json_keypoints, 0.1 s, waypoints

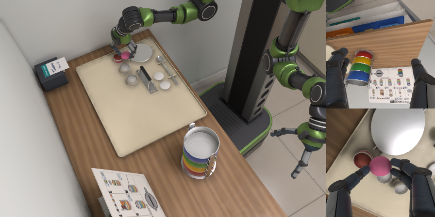R 449 -341 70, -1 2 -100, -62 79 2, 41, tips 0 -31 145, 12 28 147, -12 27 146. L 343 476 203, 38 -19 -91, 45 89 0, 126, tips 0 75 145, 12 -74 147, -12 -74 147. Base. Camera 879 571 1139, -30 -44 -85, -79 62 -4
{"right": {"points": [450.2, -343.1, 190.3, 467.6, -364.9, 69.6, 429.7, -316.5, 71.1], "thumb": [0.0, -30.8, 144.8], "index": [11.5, 28.3, 146.5], "middle": [-11.5, 27.3, 146.2]}, "left": {"points": [297.7, 499.2, 312.2, 376.1, 541.4, 203.5, 309.9, 411.2, 203.4], "thumb": [0.0, 75.2, 145.4], "index": [11.5, -74.1, 146.5], "middle": [-11.5, -74.1, 146.5]}, "base": [0.0, 0.0, 0.000]}

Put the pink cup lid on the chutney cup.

{"right": {"points": [476.9, -374.0, 193.7, 490.3, -390.7, 73.3, 461.6, -354.1, 74.0], "thumb": [0.0, -27.5, 144.2], "index": [11.5, 25.7, 146.5], "middle": [-11.5, 24.4, 145.6]}, "left": {"points": [297.6, 499.8, 311.9, 376.0, 542.1, 203.2, 309.7, 411.9, 203.0]}, "base": [0.0, 0.2, 0.000]}
